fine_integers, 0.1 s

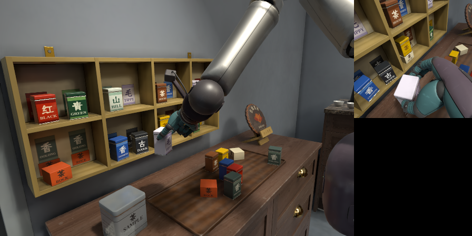R 574 65 1052, 68 28 -68, 39 -92 1, 47, tips 15 15 124, 23 77 125, 7 77 125, -10 42 56, -22 41 51. Base. Camera 99 472 1241, 70 -68 -22, -70 -71 -4
57428,6526,105180,-26948,-5472,-11760,4703,1501,1545,12429,2341,7745,12517,656,7750,12549,-1024,4157,5619,-2168,4108,5114,0,0,0

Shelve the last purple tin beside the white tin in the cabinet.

62058,6808,112706,-28536,-941,-12472,3209,1597,3121,12198,2267,6902,12412,639,6899,12378,-1011,4350,5547,-2125,4109,5092,-2,-9,1
